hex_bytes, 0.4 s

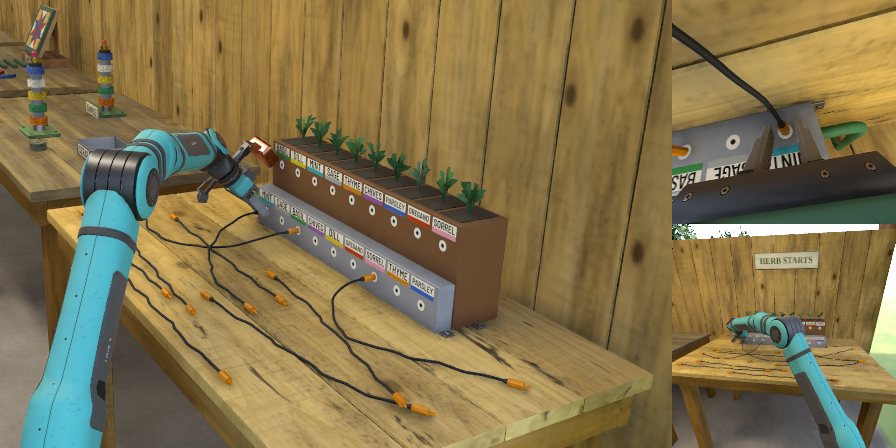R -161 677 2059, 55 75 36, -54 0 84, 30. Base. Camera 1547, 2 32 95, 100 -5 0

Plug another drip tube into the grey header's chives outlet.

7FE7486BB876802881BA8800800800
